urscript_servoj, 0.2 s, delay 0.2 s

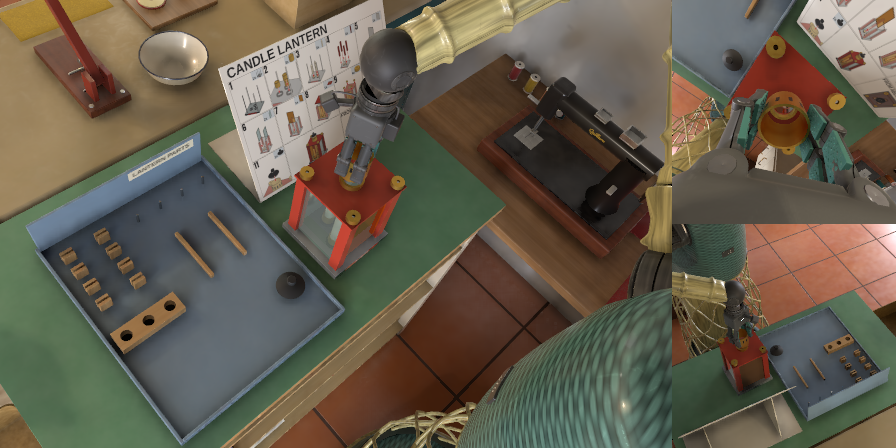R joints 138 46 42 126 -68 -65 48, 589 -209 258, 1 0 -100, 22 -97 0, 52. Torso joints 723. Base. Camera 356 394 1056, 19 -50 -85, -79 -59 17
servoj([2.4136, 0.8011, 0.7312, 2.1909, -1.1892, -1.1403, 0.8384])
rq_move(137)
set_torso([0.723])
set_base([0.000, 0.000, 0.0000])

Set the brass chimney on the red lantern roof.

servoj([2.4068, 0.7965, 0.7234, 2.1920, -1.2002, -1.1296, 0.8435])
rq_move(154)
set_base([0.000, 0.000, -0.0004])
